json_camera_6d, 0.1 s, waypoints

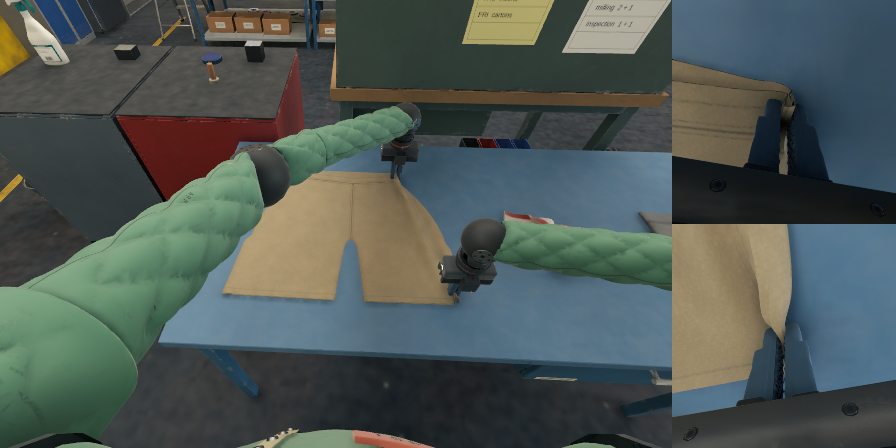R 293 164 774, 0 63 77, 100 3 -3, 4. L 198 -165 1045, 1 64 77, 100 3 -4, 8. Base. Head 0 50. Camera 1517, 0 -64 -77
{"right": {"position": [0.293, 0.164, 0.774], "rotation": [0.042, -0.773, 0.633, 0.999, 0.030, -0.029], "gripper": 0.004}, "left": {"position": [0.198, -0.165, 1.045], "rotation": [0.046, -0.769, 0.638, 0.999, 0.030, -0.037], "gripper": 0.008}, "base": [0.000, 0.000, 0.000], "head": [0.001, 0.872]}

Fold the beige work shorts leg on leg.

{"right": {"position": [0.293, 0.158, 0.767], "rotation": [0.047, -0.772, 0.634, 0.999, 0.036, -0.030], "gripper": 0.005}, "left": {"position": [0.196, -0.168, 1.045], "rotation": [0.046, -0.773, 0.633, 0.999, 0.036, -0.029], "gripper": 0.008}, "base": [0.000, 0.000, 0.000], "head": [0.005, 0.870]}
